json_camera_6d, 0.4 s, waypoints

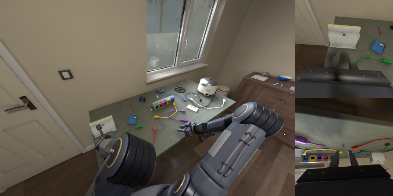R 259 248 793, -54 24 81, -68 44 -59, 28. L -292 258 682, -39 12 91, 86 -30 41, 26. Base. Camera 772, 0 -80 -60
{"right": {"position": [0.259, 0.248, 0.793], "rotation": [0.499, 0.864, 0.073, -0.677, 0.441, -0.588], "gripper": 0.028}, "left": {"position": [-0.292, 0.258, 0.682], "rotation": [-0.320, -0.947, -0.015, 0.864, -0.299, 0.405], "gripper": 0.026}, "base": [0.000, 0.000, 0.000]}

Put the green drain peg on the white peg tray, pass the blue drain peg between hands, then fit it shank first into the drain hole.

{"right": {"position": [0.249, 0.245, 0.814], "rotation": [0.555, 0.829, 0.069, -0.624, 0.470, -0.624], "gripper": 0.028}, "left": {"position": [-0.292, 0.259, 0.682], "rotation": [-0.324, -0.946, -0.012, 0.862, -0.300, 0.407], "gripper": 0.026}, "base": [0.000, 0.000, 0.000]}
